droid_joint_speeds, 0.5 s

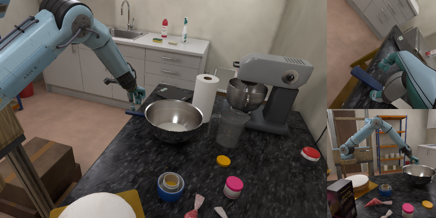R joints -60 50 16 90 -64 7 36, 433 641 61, 17 -1 -99, 1 100 -1, 58, tips 15 10 125, 23 83 126, 6 83 125, -10 40 66, -21 39 60. Torso joints 693. Camera 728 -265 617, -14 85 -51, 98 21 8

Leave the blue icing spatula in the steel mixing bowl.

[-0.04, 0.01, -0.06, 0.00, 0.01, -0.02, 0.02, 0.40, 0.000, 0.004, 0.000, 0.001, -0.003, 0.000, 0.000, -0.003, 0.000, 0.000, 0.000, 0.000, 0.000, 0.000, 0.000, 0.000]
